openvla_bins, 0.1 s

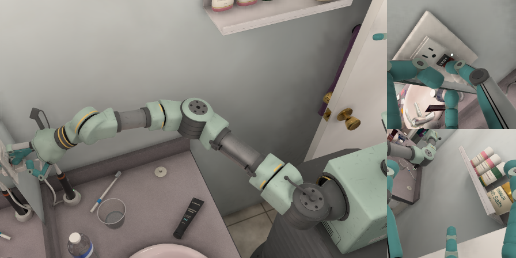R 505 -238 888, -100 10 1, -9 -93 35, 142, tips 0 -82 147, 71 41 147, -71 41 147. L -466 85 938, -89 39 24, -7 -63 77, 10, tips 0 -1 145, 17 -10 109, -16 -9 108. Camera 1137, 0 -64 -77

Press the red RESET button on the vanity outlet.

128 128 128 128 128 128 255 128 128 128 128 128 128 128 128 128 128 128 128 128 128 128 17 128 128 128 128 128 128 128 128 128
